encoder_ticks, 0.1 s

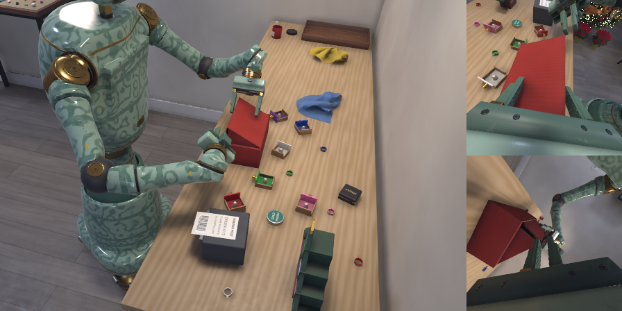R joints 61 45 -53 83 -63 86 -66, 504 -131 143, -17 97 -16, -73 -2 68, 14. L joints 53 19 -27 92 113 -107 -11, 539 49 119, 4 -78 -63, -100 -4 -1, 78. Torso joints 290. Base. Camera 765 -1054 854, -17 75 -64, 96 26 4
2737,2560,1441,2988,1334,3031,1301,14,2655,2260,1744,3098,3328,826,1926,78,290,0,0,2048

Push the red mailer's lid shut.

2737,2560,1441,2987,1334,3032,1301,14,2685,2267,1712,3060,3395,803,1987,97,290,0,0,2048
